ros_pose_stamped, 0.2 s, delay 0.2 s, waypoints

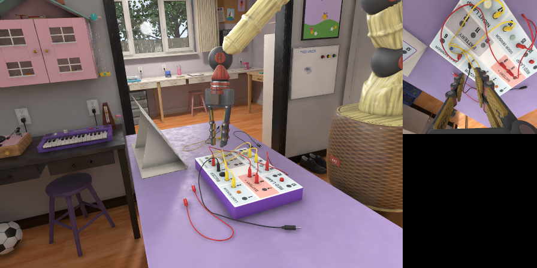R 674 30 166, 9 15 -98, -86 51 0, 26. Base. Camera 799 846 490, -8 -94 -34, -99 10 -6
pose: {position: {x: 0.6736, y: 0.0297, z: 0.1656}, orientation: {x: -0.492, y: 0.866, z: 0.045, w: 0.078}}
gripper: {position: 0.0257}
base: {forward: 0.0000, left: 0.0000, turn_left: 0.000}

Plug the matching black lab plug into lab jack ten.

pose: {position: {x: 0.6639, y: 0.0567, z: 0.1642}, orientation: {x: -0.439, y: 0.895, z: 0.036, w: 0.072}}
base: {forward: 0.0000, left: 0.0007, turn_left: 0.000}
